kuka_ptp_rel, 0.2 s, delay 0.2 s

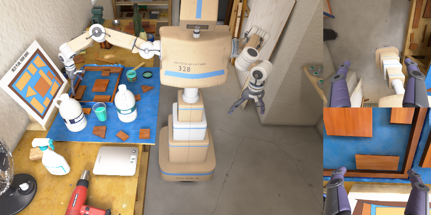R joints 26 115 -75 61 -55 42 56, 39 -773 82, 0 0 -100, 100 -3 0, 126, tips 0 -81 142, 0 81 142. L joints 135 -5 -147 52 -78 70 -140, 470 198 284, 0 0 -100, 0 -100 0, 126, tips 0 75 146, 0 -74 147. Torso joints 533. Base. Camera 1181 -163 1056, -69 -3 -72, -2 100 -3

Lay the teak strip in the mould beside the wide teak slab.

R: PTP_REL {A1 -3.09, A2 0.64, A3 3.20, A4 2.47, A5 1.09, A6 -0.39, A7 -4.35}
R: SET_thumb({thumb_x 0.0, thumb_y 2.1, thumb_z 1.6})
R: SET_index({index_x 0.0, index_y -2.9, index_z 1.6})
